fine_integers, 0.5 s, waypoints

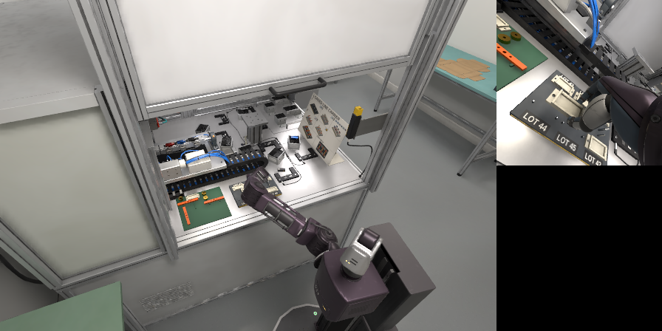R 225 -679 101, 3 3 -100, 16 -99 -3, 14, tips 13 20 104, 12 58 105, 5 37 53, -8 34 48, -18 34 43. Base. Camera 460 328 1252, -16 -71 -69, -98 22 0
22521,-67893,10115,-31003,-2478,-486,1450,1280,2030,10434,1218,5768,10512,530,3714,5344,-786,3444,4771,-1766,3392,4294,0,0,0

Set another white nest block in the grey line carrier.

16516,-68377,5198,-31256,-2357,-842,40,1384,3427,10107,1445,4451,10125,530,3811,5246,-887,3541,4674,-1767,3491,4299,0,6,-4
